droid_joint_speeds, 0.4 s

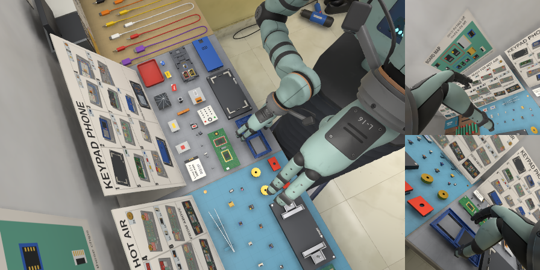R joints 2 25 -43 129 24 -118 105, 314 -155 39, 0 0 -100, 94 -34 0, 66, tips 13 1 105, 18 79 106, 4 80 105. L joints 126 38 -87 90 120 -95 108, 471 -28 463, 0 0 -100, -100 0 0, 81, tips 13 10 103, 18 -89 104, 3 -90 105. Torso joints 355. Base. Camera 614 -52 799, -23 -25 -94, -71 70 -1

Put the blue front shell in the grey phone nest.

[0.04, 0.03, -0.07, -0.07, -0.03, 0.06, 0.06, 0.16, 0.000, 0.000, 0.000, 0.000, 0.000, 0.000, 0.000, 0.000, 0.000, 0.00, 0.00, 0.00, 0.00, 0.00, 0.00, 0.00, 0.00, 0.000, 0.000, 0.000, 0.000, 0.000, 0.000, 0.000, 0.000, 0.000, -0.001, 0.000, 0.000, 0.000]
